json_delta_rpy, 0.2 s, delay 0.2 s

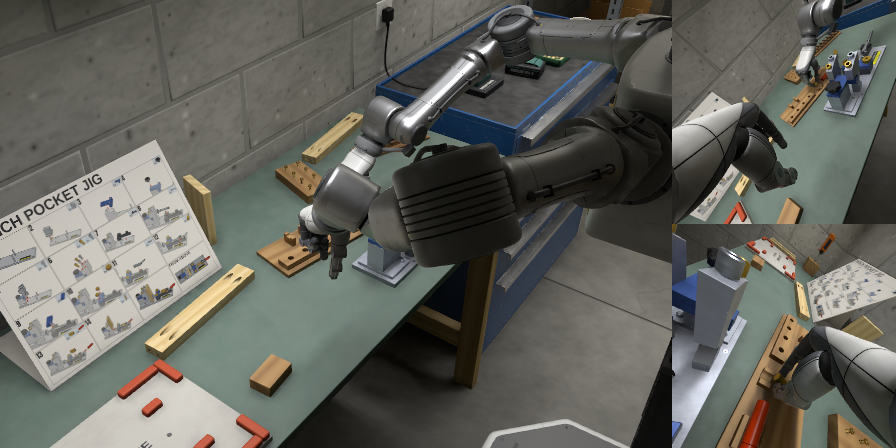R 640 12 890, 1 0 -100, 29 96 0, 2, tips 16 37 133, 17 65 134, 7 47 75, -11 43 66. L 469 347 1057, 0 0 -100, -82 57 0, 20, tips 14 -26 134, 17 -76 135, 7 -47 80, -11 -43 71. Base. Camera -51 1103 1806, 45 -67 -59, -83 -55 0

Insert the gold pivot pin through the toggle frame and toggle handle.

{"right": {"position": {"x": -0.4, "y": -0.1, "z": 0.7}, "grip": 0.00, "middle": {"middle_x": 0.1, "middle_y": 0.1, "middle_z": -1.9}, "ring": {"ring_x": 0.0, "ring_y": 0.2, "ring_z": -1.0}}}
